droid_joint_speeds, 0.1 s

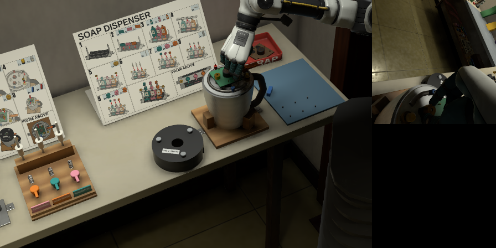R joints 7 53 109 85 -83 -64, 412 -348 1002, 17 -4 -99, 18 98 -1, 3, tips 15 34 124, 16 61 124, 7 44 67, -10 40 59, -21 40 54. Torso joints 452. Base. Camera 202 1001 2150, 19 -69 -70, -98 -20 -7

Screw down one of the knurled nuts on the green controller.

[-0.68, 0.23, 0.61, -1.16, 0.99, 2.08, 1.00, 0.000, 0.000, 0.000, 0.000, 0.000, 0.000, 0.000, 0.000, -0.015, 0.000, 0.000, 0.000, -0.001, 0.007, -0.015, 0.000, 0.000, 0.000, 0.00]
